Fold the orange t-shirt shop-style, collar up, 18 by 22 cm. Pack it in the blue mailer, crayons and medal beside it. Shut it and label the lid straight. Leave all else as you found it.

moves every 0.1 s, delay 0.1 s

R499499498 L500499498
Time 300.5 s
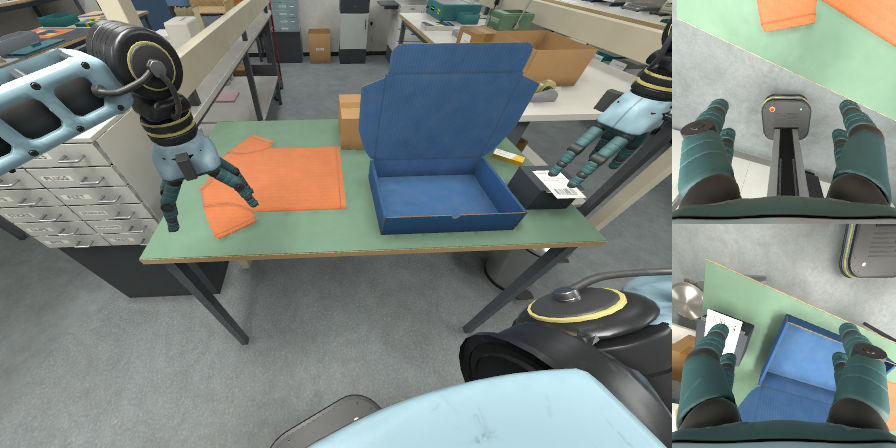C548 R623574351500600500410500456112t519434631i519566631m481566631r481434631e611522275 L447579329500600500590500544112t519566631i519434631m481434631r481566631e409536263 E474548

R499497498 L500498499
R500493498e500495502 L500494499e501495501
R500487499e500489502 L499488499e501489501
R500481499e500481502 L499481498e500481501
R499474499e500476502 L499474498e501475500
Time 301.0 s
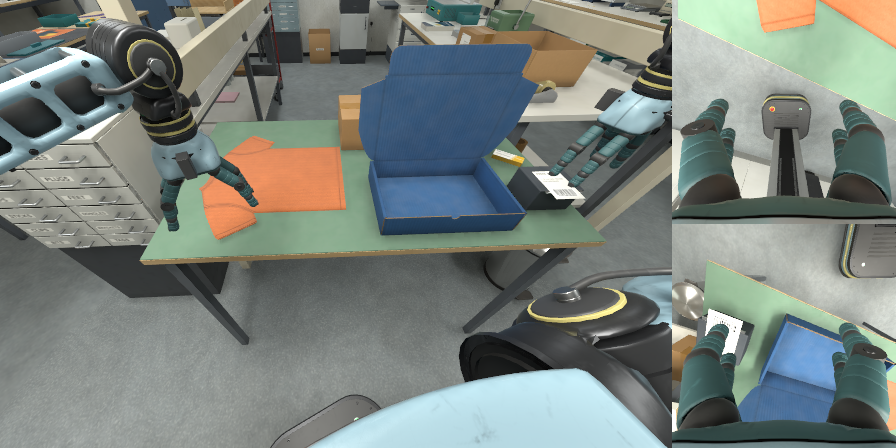C548 R623574351500600500410500456112t519434631i519566631m481566631r481434631e610522275 L447579329500600500590500544112t519566631i519434631m481434631r481566631e409536263 E474548

R499468498e499472501 L499468498e502471501
R499465498e499471502 L500466498e502470501
R500467498e499471501 L500467499e502470501
R500469499e500472502 L500469499e502471501
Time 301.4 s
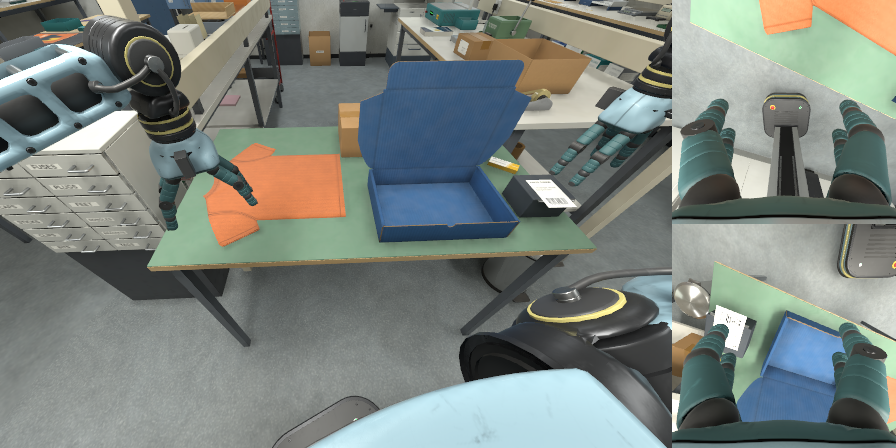C548 R623573351500600500410500456112t519434631i519566631m481566631r481434631e610520275 L447578329500600500590500544112t519566631i519434631m481434631r481566631e409535263 E474548

R500471499e500472501 L499471499e501471501
R499471499e500472501 L499471498e501471501
R499470498e500472501 L499471498e501471501
R499469498e500472501 L500470498e501471501
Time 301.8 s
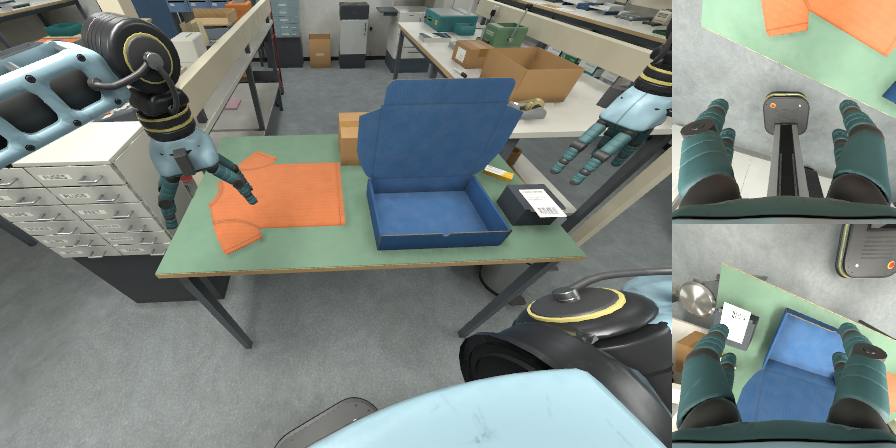C548 R623573351500600500410500456112t519434631i519566631m481566631r481434631e610521275 L447578329500600500590500544112t519566631i519434631m481434631r481566631e409536263 E474548

R499469498e500471501 L500470498e501471501
R500470498e500471502 L500470498e501471501
R500471499e500471502 L500471498e501471501
R500470499e500471502 L499470499e501471501
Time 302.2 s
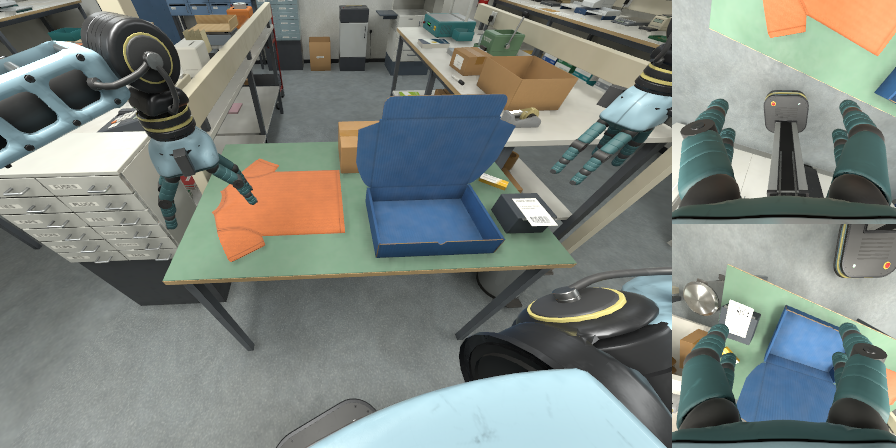C548 R623573351500600500410500456112t519434631i519566631m481566631r481434631e610520275 L447578329500600500590500544112t519566631i519434631m481434631r481566631e409535263 E474548

R499469498e500471501 L499470499e501470501
R499468498e500471501 L499469498e501470501
R499469498e500471501 L500470498e501471501
R499470498e500471502 L500470498e501471501
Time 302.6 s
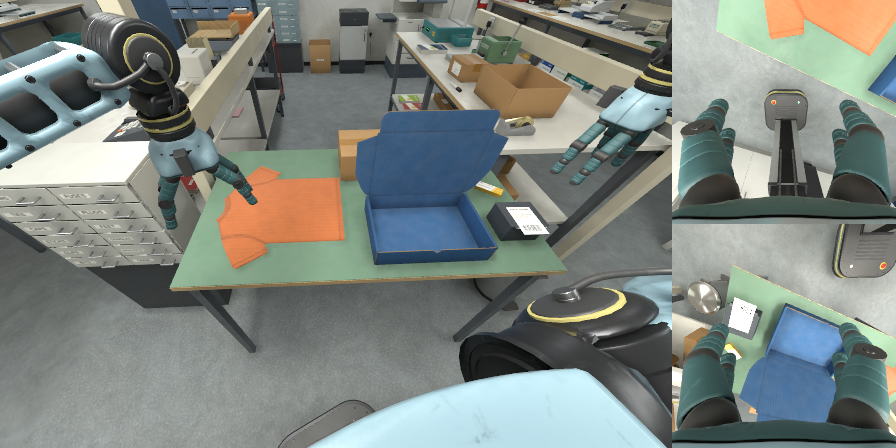C548 R623573351500600500410500456112t519434631i519566631m481566631r481434631e610522275 L447578329500600500590500544112t519566631i519434631m481434631r481566631e409536263 E474548

R500473498e500472501 L500473498e501472501
R500477498e501473501 L499477499e500474501
R500483498e501480501 L499484498e500481501
hold
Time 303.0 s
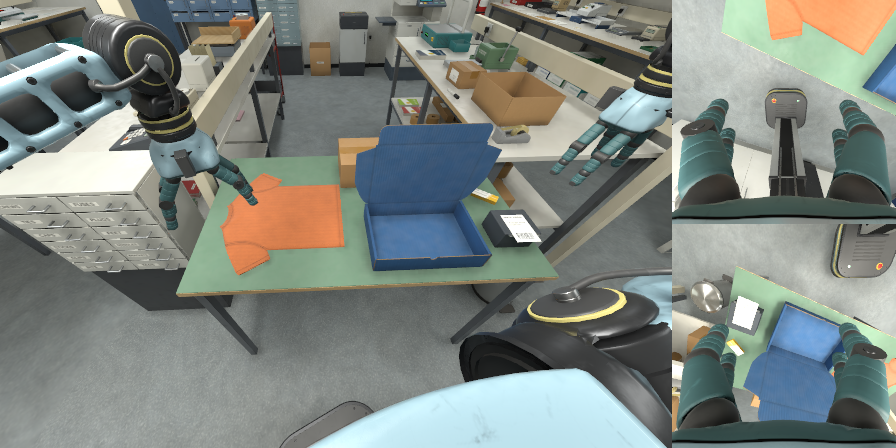C548 R623574351500600500410500456112t519434631i519566631m481566631r481434631e610521275 L447579329500600500590500544112t519566631i519434631m481434631r481566631e409536263 E474548

hold
hold
R499498499
hold
hold
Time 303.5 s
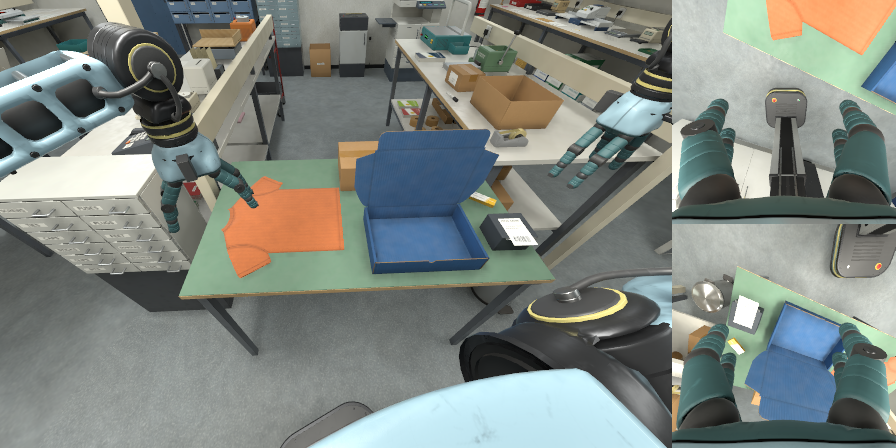C548 R623574351500600500410500456112t519434631i519566631m481566631r481434631e611522275 L447580329500600500590500544112t519566631i519434631m481434631r481566631e408537263 E474548

hold
R499501498500499500500
R497509497499494501500
R494523495497486502500
R488541494495475503500e509521506
R479560492493463505500e512530509 L500499499
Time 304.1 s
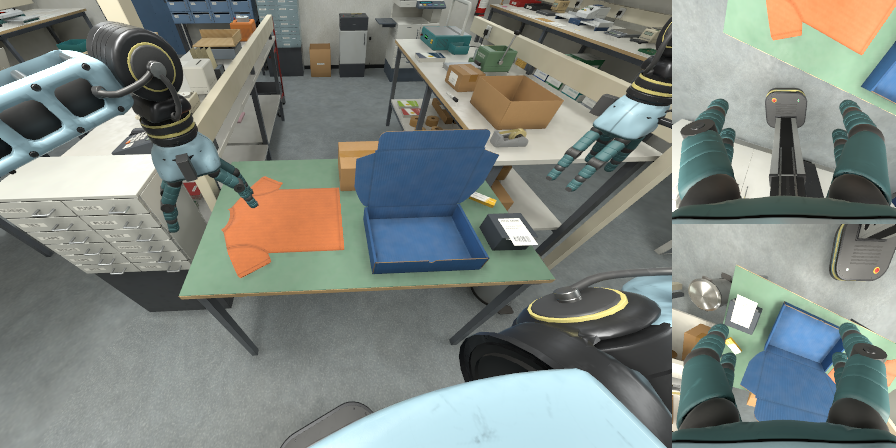C548 R623577351499600498413499451112t519434631i519566631m481566631r481434631e611523275 L447580329500600500590500544112t519566631i519434631m481434631r481566631e409537263 E474548

R465576491492449508500e514541513
R448588489491436511500e512547518
R427593488492422514500e508552525
R407592486495410517500e502555532
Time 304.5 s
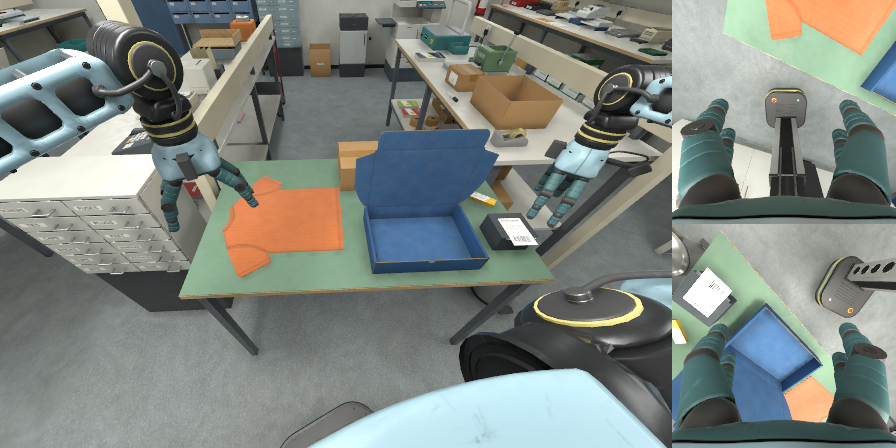C548 R611603348494599486456485412112t519434631i519566631m481566631r481434631e616538280 L447579329500600500590500544112t519566631i519434631m481434631r481566631e408537263 E474548

R387584482498398520500e495555539
R373572477501389523500e486552545
R365557470505382524500e477548549
R365541462507378525500e470541551
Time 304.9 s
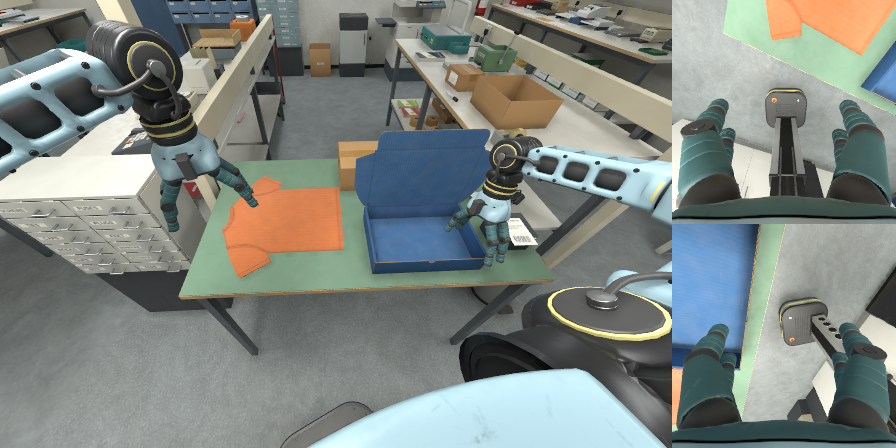C548 R576630342495597476563484424112t519434631i519566631m481566631r481434631e613555293 L447579329500600500590500544112t519566631i519434631m481434631r481566631e408537263 E474548

R372526454509377524500e463527552
R385513448511378522500e458515550
R403504445512382519500e455504547
R422499444511390515500e455496542
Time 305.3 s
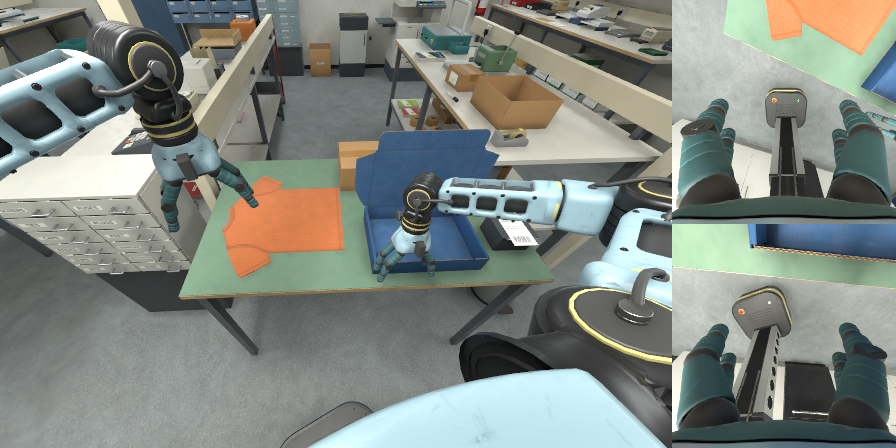C548 R536640328500598482589508546112t519434631i519566631m481566631r481434631e601562309 L447579329500600500590500544112t519566631i519434631m481434631r481566631e409536263 E474548

R441496447510401511500e458492535
R458495452509413508500e463488528
R472496459508428505500e468486522
R483497468506444503500e476486516
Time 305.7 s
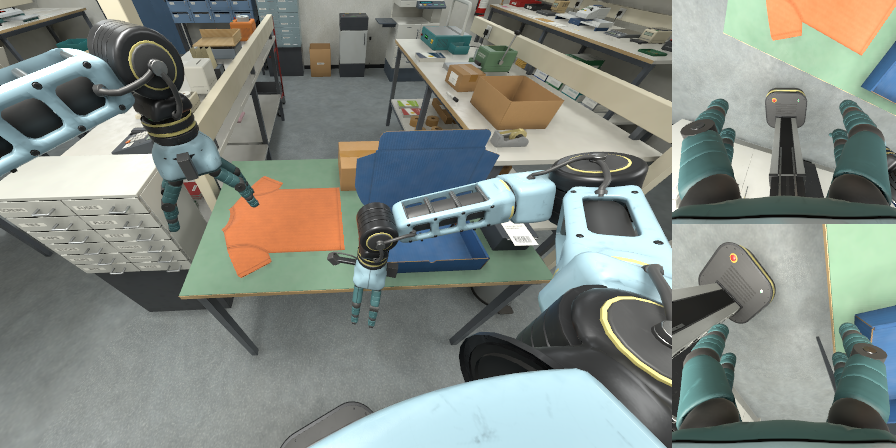C548 R519639314501600494510506599112t519434631i519566631m481566631r481434631e591560318 L447579329500600500590500544112t519566631i519434631m481434631r481566631e409536263 E474548

R490497478504461502500e481490510
R495498487502477501500
R498499493
hold
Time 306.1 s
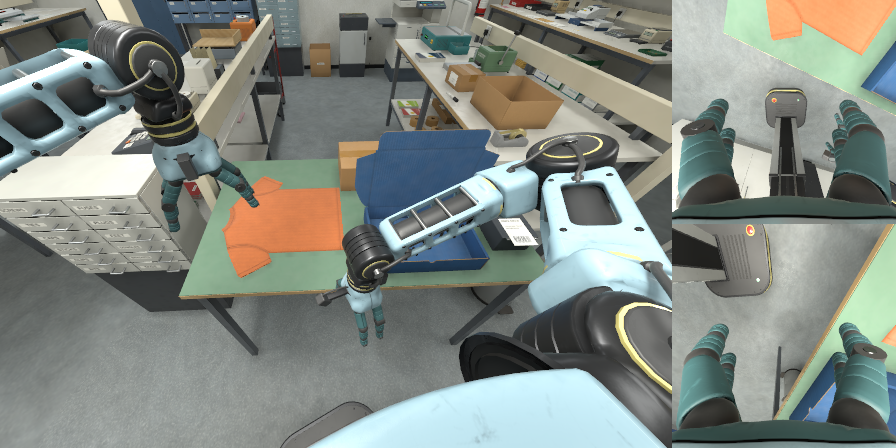C548 R514638306500600500457500590112t519434631i519566631m481566631r481434631e584557322 L447579329500600500590500544112t519566631i519434631m481434631r481566631e409536263 E474548

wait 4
R500499498
hold
hold
R499499498
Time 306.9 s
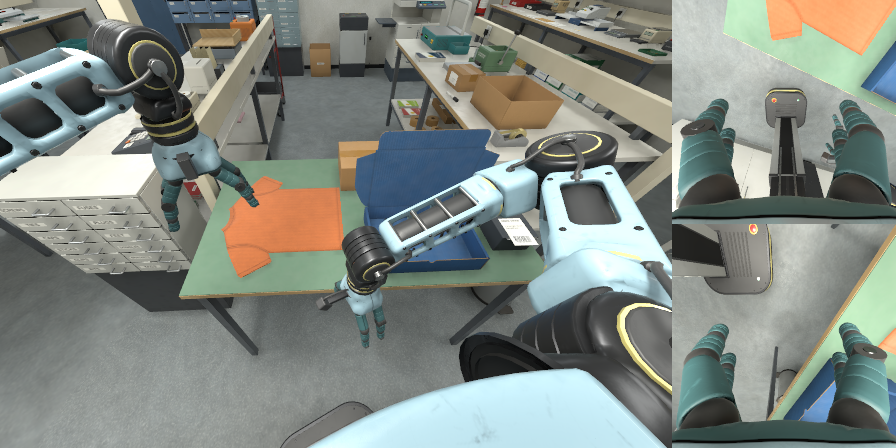C548 R514638306500600500456500590112t519434631i519566631m481566631r481434631e584557322 L447579329500600500590500544112t519566631i519434631m481434631r481566631e409536263 E474548

hold
hold
hold
Rt500507500i500493500m500493500r500507500 L500505491500505500500t500493500i500507500m500507500r500493500
Rt500512500i500488500m500488500r500512500 L501512484500509500500t500488500i500512500m500512500r500488500
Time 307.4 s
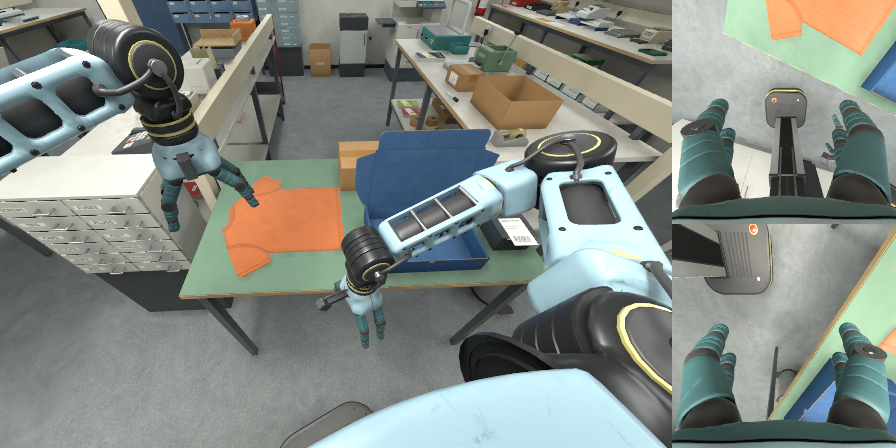C548 R514638306500600500456500590112t519435631i519565631m481565631r481435631e583557322 L447579328500600500590500543112t519565631i519435631m481435631r481565631e409537263 E474548

Rt500512500 L501518478500514500500t500488500i500512500m500512500r500488500
Rt500511500i500489500m500489500r500511500 L501520475500516500500t500489500i500511500m500511500r500489500
Rt500511500i500489500m500489500r500511500 L501522473500518500500t500489500i500511500m500511500r500489500
Rt500511500i500489500m500489500r500511500 L501523472500518499500t500489500i500511500m500511500r500489500
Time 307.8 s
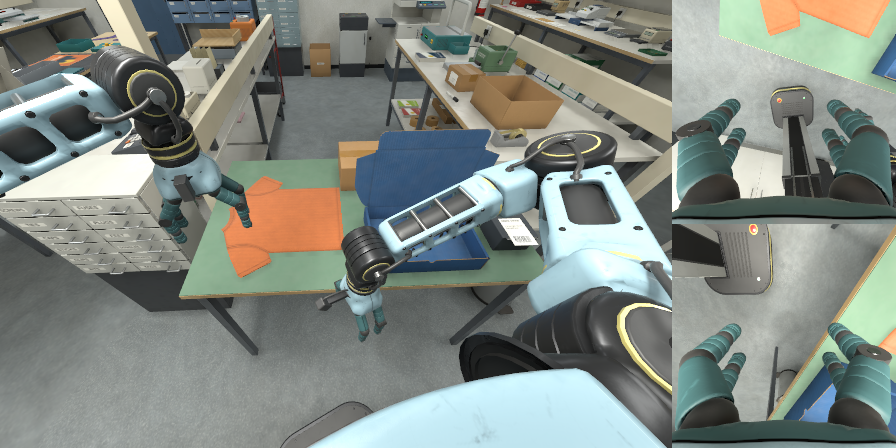C548 R514638306500600500456500590084t519451631i519551632m481551632r481449632e583557322 L448586321500600500596500528084t519549631i519449631m481449631r481551631e403539260 E474548

Rt500511500i500489500m500489500r500511500 L501525471500519499500t500489500i500511500m500511500r500489500
Rt500511500i500489500m500489500r500511500 L501526470500520500500t500489500i500511500m500511500r500489500
Rt500511500i500489500m500489500r500511500 L502527469500521500500t500489500i500511500m500511500r500489500
Rt500512500i500489500m500489500r500511500 L502528467499522500500t500488500i500511500m500511500r500489500
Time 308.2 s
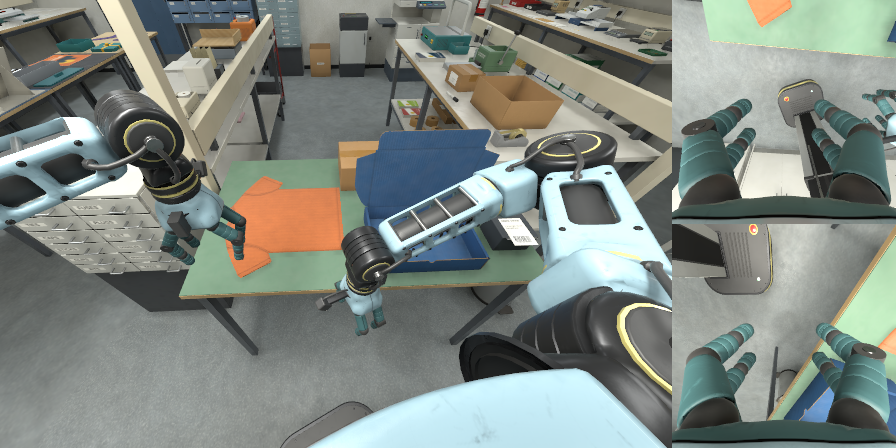C548 R514638306500600500456500590061t519463631i519540632m481540632r481460632e583557322 L448593314500600501600500509061t519538631i519460631m481460631r481540631e399542256 E474548

Rt500505500i500489500m500489500r500511500 L502528467499522500500t500493500i500512500m500512500r500488500
Rt500506500i500495500m500495500r500505500 L502529466499523500500t500494500i500505500m500505500r500495500
Ri500494499m500494499r500506499 L503529466500523500500i500506500m500506500r500494500
Rt500505499i500494499m500494499r500506499 L503530465500523500500t500495499i500505499m500505499r500495499
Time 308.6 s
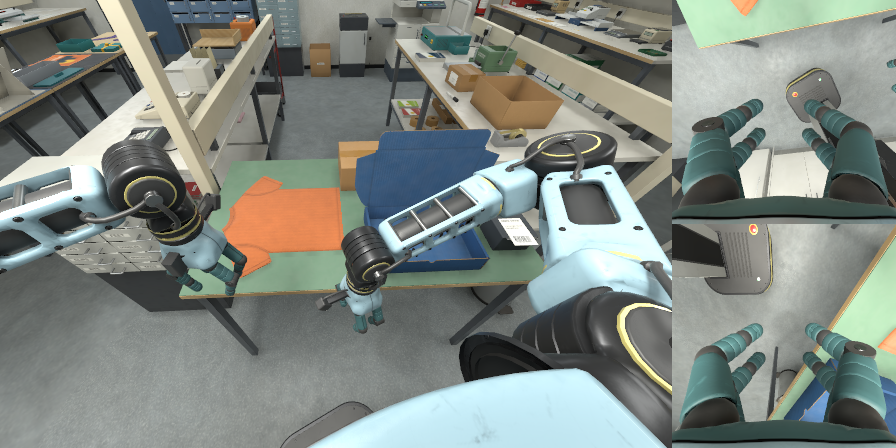C548 R514638306500600500456500590042t519471632i519530632m481530632r481470632e583557322 L449602304500600500599500485041t519528631i519470632m481470632r481530632e394547252 E474548

Rt500511497i500484496m500484496r500516496 L502530465499523500500t500491498i500514497m500514497r500486497
Rt500501500i500498500m500498500r500502500 L502530465499524500500t500499500i500502500m500502500r500498500
L502530465499524499500t500502500e489510485
Rt500495501 L502529465500523499500i500495501m500495501r500505501
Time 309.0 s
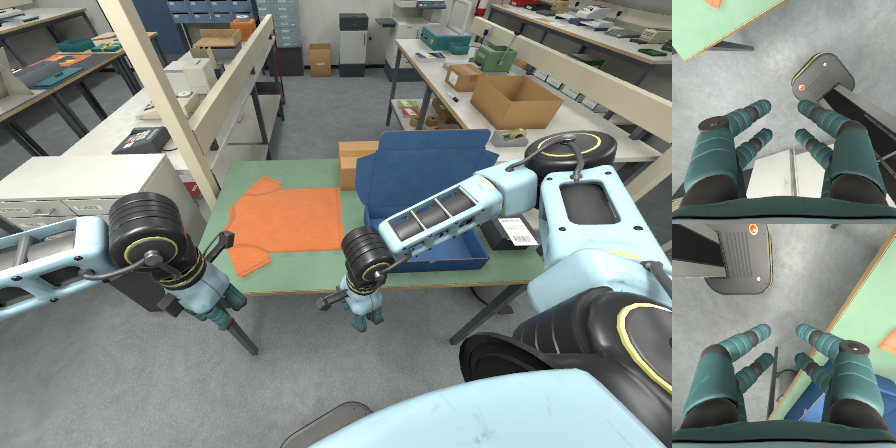C548 R514638306500600500456500590027t519478630i519521630m481521630r481479630e583557322 L450612293500600500591500460028t519523631i519478630m481478630r481522630e390551247 E474548

L502529466500523500500
L503529466500522500500
Ri500501500m500501500r500499500 L503528467499522500500
L503527468499521500500
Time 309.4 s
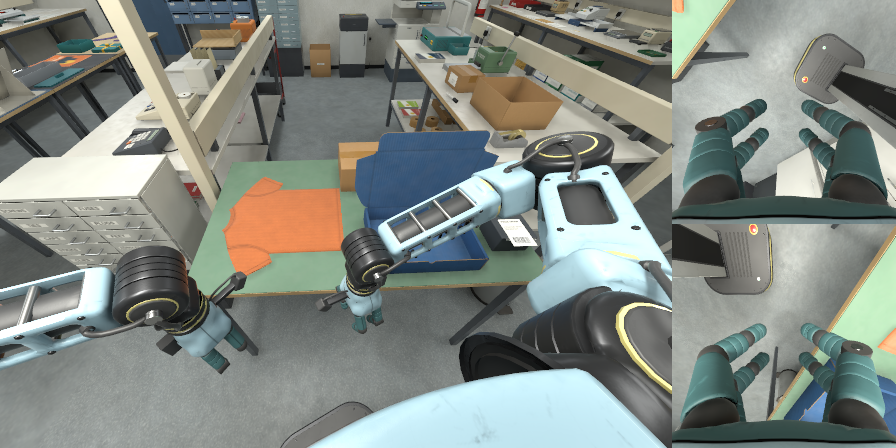C548 R514639306500600500456500590035t519474631i519525631m481525631r481475631e583557323 L451623283500600500578500438035t519526631i519474631m481474631r481526631e387555243 E474548

L502526469500521500500
L502525471500520500500
L502524472500519500500
L502522473500518500500
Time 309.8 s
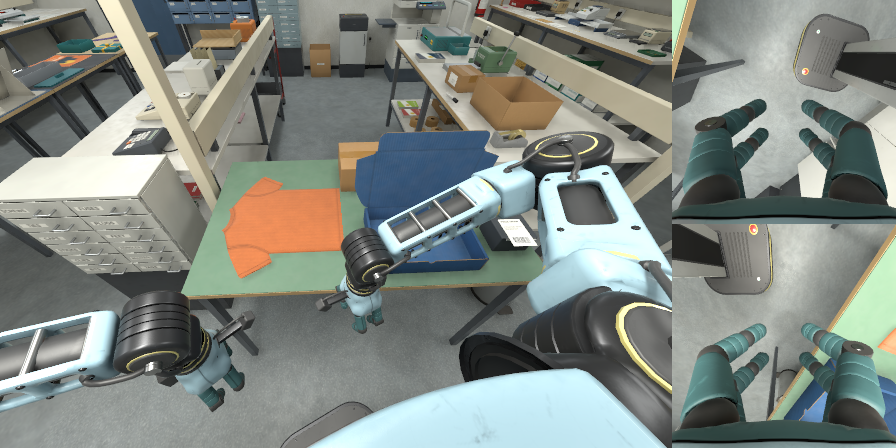C548 R514639306500600500456500590035t519474631i519526631m481526631r481474631e583557323 L451631273500600500562500422036t519526631i519474631m481474631r481526631e385559239 E474548

L502521474500517500500
L502519477500515500500
L502514484500511500500
L501507490
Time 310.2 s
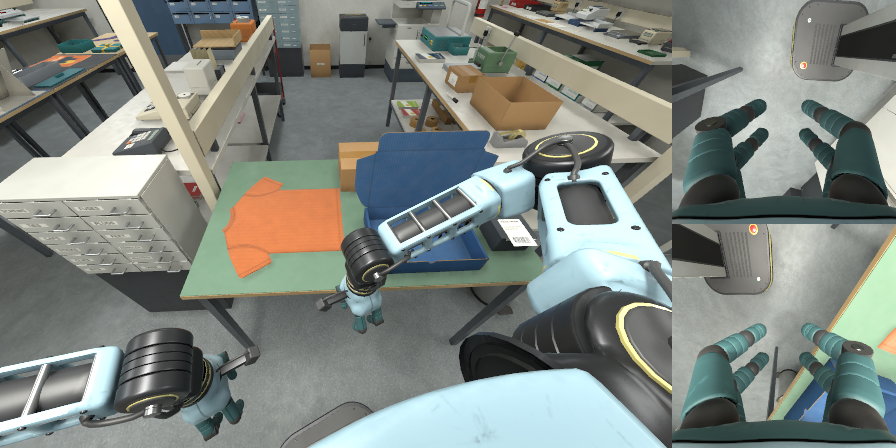C548 R514639306500600500456500590035t519474631i519526631m481526631r481474631e583557323 L452638265500600500546500411036t519526631i519474631m481474631r481526631e384563236 E474548

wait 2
L500500499
hold
B501500499
B506504493
